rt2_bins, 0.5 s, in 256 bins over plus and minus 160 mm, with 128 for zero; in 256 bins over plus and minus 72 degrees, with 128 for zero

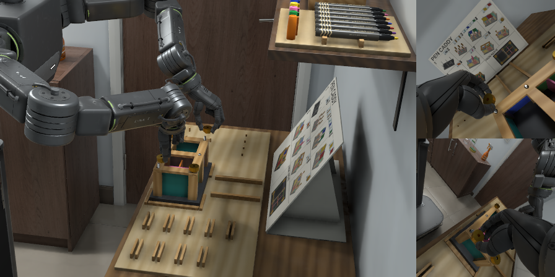R 463 -104 149, 1 -1 -100, -20 98 -1, 14, tips 14 25 104, 21 55 106, 5 48 104, -9 36 47, -18 35 43. L 542 78 149, 1 -1 -100, -100 3 -1, 18, tips 13 -24 104, 20 -54 105, 5 -54 105, -9 -36 47, -18 -35 43. Base. Camera 726 -1442 868, -11 89 -44, 99 14 4

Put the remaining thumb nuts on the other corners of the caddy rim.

0 122 132 120 128 128 132 255 128 133 127 127 127 128 128 127 128 128 128 129 128 128 129 125 132 122 128 128 129 246 127 128 128 128 128 128 128 128 128 128 128 128 128 128 128 128 128 128
